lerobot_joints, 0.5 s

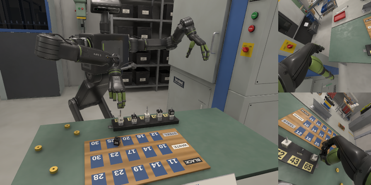R joints 99 46 -110 135 52 -95 122, 404 -189 139, 2 0 -100, 86 -50 2, 19, tips 16 30 124, 24 64 125, 7 64 125, -10 41 57, -22 41 51. L joints 92 65 -62 104 75 -89 36, 501 330 335, 0 0 -100, -100 0 0, 96, tips 15 12 123, 21 -106 124, 4 -106 125, -13 -107 122, -28 -104 102. Torso joints 359. Base. Camera 994 -674 480, -65 68 -34, 71 70 3
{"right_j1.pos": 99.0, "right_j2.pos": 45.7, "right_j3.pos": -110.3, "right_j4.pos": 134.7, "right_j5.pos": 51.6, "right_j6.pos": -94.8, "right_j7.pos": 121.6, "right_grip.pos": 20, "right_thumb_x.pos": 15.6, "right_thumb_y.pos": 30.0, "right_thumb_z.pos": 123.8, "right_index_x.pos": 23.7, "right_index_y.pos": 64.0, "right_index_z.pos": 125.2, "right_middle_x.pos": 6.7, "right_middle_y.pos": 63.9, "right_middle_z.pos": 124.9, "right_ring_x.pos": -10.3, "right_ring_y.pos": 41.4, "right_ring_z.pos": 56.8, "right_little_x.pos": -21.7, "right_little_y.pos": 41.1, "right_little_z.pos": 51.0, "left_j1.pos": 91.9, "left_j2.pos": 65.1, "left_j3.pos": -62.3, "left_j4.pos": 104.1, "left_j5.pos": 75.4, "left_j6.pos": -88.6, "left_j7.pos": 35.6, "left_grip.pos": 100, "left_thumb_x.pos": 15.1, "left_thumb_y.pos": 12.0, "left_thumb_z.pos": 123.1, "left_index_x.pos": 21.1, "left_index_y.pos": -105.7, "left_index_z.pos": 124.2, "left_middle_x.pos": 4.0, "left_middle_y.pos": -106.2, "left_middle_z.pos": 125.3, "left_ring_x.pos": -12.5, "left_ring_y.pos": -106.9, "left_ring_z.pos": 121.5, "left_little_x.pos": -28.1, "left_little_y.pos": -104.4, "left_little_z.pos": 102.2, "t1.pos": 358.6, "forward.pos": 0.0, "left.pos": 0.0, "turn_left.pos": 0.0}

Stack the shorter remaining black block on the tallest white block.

{"right_j1.pos": 97.9, "right_j2.pos": 43.8, "right_j3.pos": -110.0, "right_j4.pos": 135.0, "right_j5.pos": 51.7, "right_j6.pos": -96.1, "right_j7.pos": 123.7, "right_grip.pos": 4, "right_thumb_x.pos": 17.0, "right_thumb_y.pos": 46.6, "right_thumb_z.pos": 118.5, "right_index_x.pos": 22.4, "right_index_y.pos": 55.4, "right_index_z.pos": 122.2, "right_middle_x.pos": 6.0, "right_middle_y.pos": 56.2, "right_middle_z.pos": 122.0, "right_ring_x.pos": -10.1, "right_ring_y.pos": 42.3, "right_ring_z.pos": 56.0, "right_little_x.pos": -21.3, "right_little_y.pos": 41.2, "right_little_z.pos": 50.7, "left_j1.pos": 91.9, "left_j2.pos": 65.1, "left_j3.pos": -62.3, "left_j4.pos": 104.1, "left_j5.pos": 75.4, "left_j6.pos": -88.7, "left_j7.pos": 35.6, "left_grip.pos": 100, "left_thumb_x.pos": 15.1, "left_thumb_y.pos": 12.0, "left_thumb_z.pos": 123.1, "left_index_x.pos": 21.1, "left_index_y.pos": -105.7, "left_index_z.pos": 124.2, "left_middle_x.pos": 4.0, "left_middle_y.pos": -106.2, "left_middle_z.pos": 125.3, "left_ring_x.pos": -12.5, "left_ring_y.pos": -106.9, "left_ring_z.pos": 121.5, "left_little_x.pos": -28.1, "left_little_y.pos": -104.4, "left_little_z.pos": 102.2, "t1.pos": 358.6, "forward.pos": 0.0, "left.pos": 0.0, "turn_left.pos": 0.0}
